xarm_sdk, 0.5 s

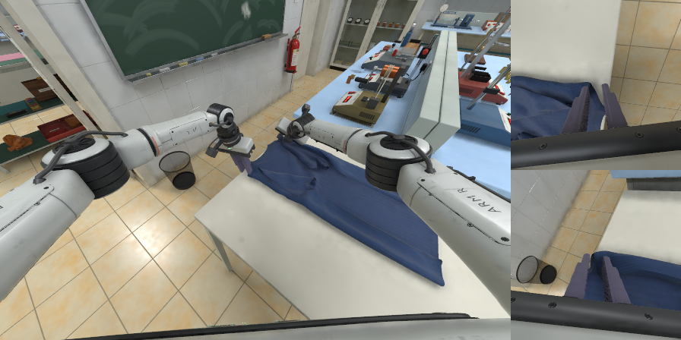R 803 -168 829, 69 10 -71, -34 -83 -45, 23. L 607 9 828, 8 -23 -97, 49 86 -17, 23. Base. Head -3 48. Camera 149 -4 1332, 67 -4 -74, -5 -100 0
right.set_servo_cartesian([803.3, -167.6, 829.3, -148.1, -32.6, -41.0])
right.set_gripper_position(151)
left.set_servo_cartesian([606.7, 9.4, 827.6, -170.3, 10.7, 152.4])
left.set_gripper_position(154)
base.move(0.0, 0.0, 0.0)
head.move(-3.1, 48.0)

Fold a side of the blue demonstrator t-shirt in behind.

right.set_servo_cartesian([794.4, -172.0, 861.8, -149.6, -30.6, -41.2])
right.set_gripper_position(199)
left.set_servo_cartesian([606.4, 5.4, 862.8, -170.9, 10.3, 156.0])
left.set_gripper_position(188)
